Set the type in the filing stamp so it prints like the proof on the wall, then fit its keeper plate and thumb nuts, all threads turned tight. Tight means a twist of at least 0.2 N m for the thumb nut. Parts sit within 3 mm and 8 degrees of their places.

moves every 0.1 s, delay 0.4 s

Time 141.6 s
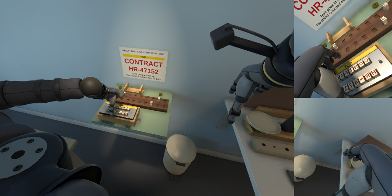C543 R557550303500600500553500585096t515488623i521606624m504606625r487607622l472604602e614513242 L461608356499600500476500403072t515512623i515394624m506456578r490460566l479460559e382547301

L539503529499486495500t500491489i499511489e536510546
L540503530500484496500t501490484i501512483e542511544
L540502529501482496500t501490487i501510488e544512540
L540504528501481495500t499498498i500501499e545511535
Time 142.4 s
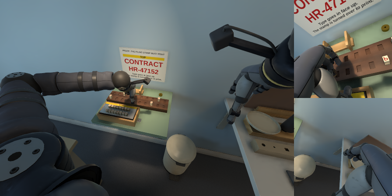C543 R557551303500600500553500585096t515488623i521606624m504606625r487607622l472604602e614513242 L485611374509600500506500400030t516485609i516423609m506457574r490460566l479460559e404555327

L540503528502484496500i500501499
L538503528502486498500t500495499i500505499m500500499r500500499l500500499
L534503525501488500500t500499500i500501500m500500501r500501500l500501500e554502507
L526506518501491500500t500496499i501505499m500500499r500500499l500500499e542501503
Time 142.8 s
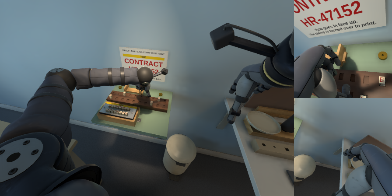C543 R557550303500600500553500585096t515488623i521606624m504606625r487607622l472604602e614513242 L503611387516599506535500406027t516482607i516424608m506457574r490460566l479460559e426558340

L516511511501495500500t500501500i500499500m500500501r500500501l500500501
L506521505
L500527502i499497501
L499529500
